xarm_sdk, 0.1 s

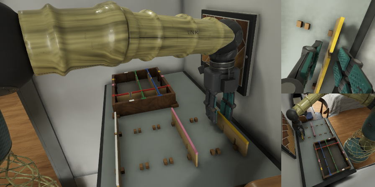R 958 -98 59, 0 0 -100, 100 7 0, 35. Camera 730 -582 410, 0 89 -45, 99 -6 -13
arm.set_servo_cartesian([958.3, -97.9, 58.9, -179.9, 0.1, 94.1])
arm.set_gripper_position(266)

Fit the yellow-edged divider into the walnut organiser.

arm.set_servo_cartesian([958.5, -98.1, 59.4, -180.0, 0.1, 94.1])
arm.set_gripper_position(0)
